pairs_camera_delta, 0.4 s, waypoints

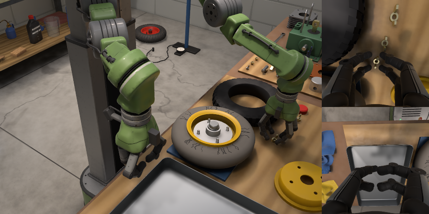R -48 139 781, 1 79 62, 58 -51 64, 0, tips 0 0 147, 18 11 108, -18 11 108, -18 -11 108. L 359 90 1083, 0 79 62, 81 36 -46, 16, tips 18 17 147, 18 -15 147, -18 -17 146, -18 17 146. Base. Camera 1566, 0 -79 -61

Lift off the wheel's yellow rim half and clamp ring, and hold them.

R: position x=+0 y=+0 z=+0 thumb thumb_x=+0 thumb_y=-1 thumb_z=+0 index index_x=+0 index_y=+0 index_z=+0 middle middle_x=+0 middle_y=+0 middle_z=+1 ring ring_x=+0 ring_y=+0 ring_z=+0 | L: position x=+0 y=-13 z=-10 grip=-1 thumb thumb_x=+0 thumb_y=+0 thumb_z=-1 index index_x=+0 index_y=-1 index_z=+0 middle middle_x=+0 middle_y=+1 middle_z=+0 ring ring_x=+0 ring_y=+0 ring_z=+0
